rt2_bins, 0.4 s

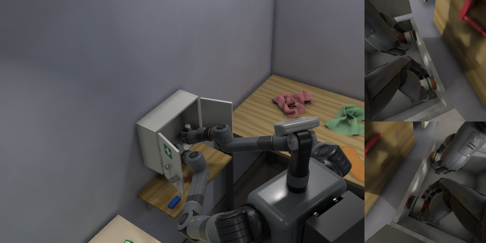R 813 -99 190, 90 -17 -40, 19 98 0, 36, tips 17 18 124, 26 70 125, 6 71 125, -15 69 121. L 764 67 171, 64 64 -42, -71 70 0, 35, tips 17 -18 124, 26 -69 125, 6 -70 125, -14 -64 121. Base. Camera -504 701 1501, 68 -40 -62, -56 -82 -9

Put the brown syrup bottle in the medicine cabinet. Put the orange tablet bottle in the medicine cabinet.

0 123 128 129 128 128 128 129 128 121 128 129 135 128 128 134 128 127 135 128 124 125 129 128 128 128 133 128 134 128 129 120 128 128 122 128 127 121 128 128 128 128
